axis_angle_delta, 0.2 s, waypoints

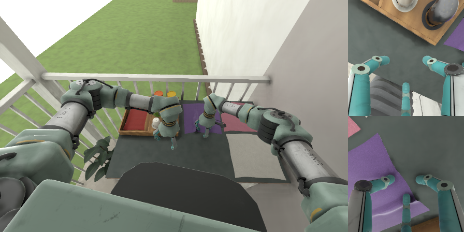R 553 -80 14, -5 -1 -100, -63 78 2, 50, tips 0 -36 146, 29 17 145, -26 16 145. L 405 107 113, -1 5 -100, 93 -36 -3, 81, tips 0 49 147, 42 -24 147, -42 -24 147. Base. Head 12 52. Camera 96 15 707, 61 12 -78, 20 -98 0

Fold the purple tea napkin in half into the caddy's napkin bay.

right position: 0.0 0.2 -0.4; rotation: 0.64 0.61 0.47 0.7; gripper: 2.2; thumb: 0.0 1.2 -0.3; index: -1.2 -0.7 -0.4; middle: 1.3 -0.9 -0.4
left position: 0.0 0.0 0.0; gripper: 8.2; thumb: 0.0 0.0 0.0; index: 0.0 0.0 0.0; middle: 0.0 0.0 0.0
base: 0.0 0.0 0.0
head: 0.1 0.0
